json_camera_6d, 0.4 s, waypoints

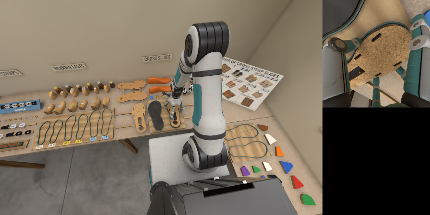R 104 -4 957, 2 52 86, 100 -8 3, 105, tips 0 -63 147, 103 -33 137, 35 49 147, -33 46 147, -103 -34 137. Base. Camera 862, 0 -49 -87
{"arm": {"position": [0.104, -0.004, 0.957], "rotation": [-0.084, -0.853, 0.514, 0.996, -0.080, 0.030], "gripper": 0.105, "thumb": [0.000, -0.063, 0.147], "index": [0.103, -0.033, 0.137], "middle": [0.035, 0.049, 0.147], "ring": [-0.033, 0.046, 0.147], "little": [-0.103, -0.034, 0.137]}, "base": [0.000, 0.000, 0.000]}

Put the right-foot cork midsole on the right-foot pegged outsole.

{"arm": {"position": [0.103, -0.005, 0.955], "rotation": [-0.084, -0.852, 0.518, 0.996, -0.080, 0.030], "gripper": 0.110, "thumb": [0.000, -0.066, 0.147], "index": [0.102, -0.033, 0.137], "middle": [0.037, 0.052, 0.147], "ring": [-0.035, 0.049, 0.147], "little": [-0.103, -0.034, 0.136]}, "base": [0.000, 0.000, 0.000]}
